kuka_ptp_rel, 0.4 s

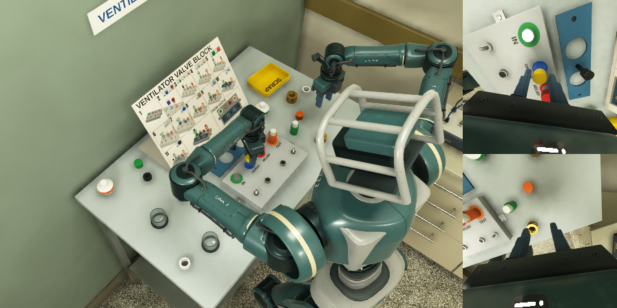R joints 121 59 -124 107 -77 79 37, 440 -303 152, 0 -1 -100, 9 -100 1, 41. L joints 87 18 -94 95 -93 86 -28, 437 22 82, 0 0 -100, 97 -26 0, 35. Torso joints 405. Base. Camera -213 564 1299, 47 -33 -82, -59 -81 -1

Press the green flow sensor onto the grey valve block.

R: PTP_REL {A1 -0.27, A2 -0.70, A3 0.16, A4 -0.57, A5 0.42, A6 0.13, A7 -0.24}
R: GRIP(52.4)
L: PTP_REL {A1 0.50, A2 0.19, A3 0.34, A4 0.36, A5 0.49, A6 0.46, A7 0.12}
L: GRIP(38.8)
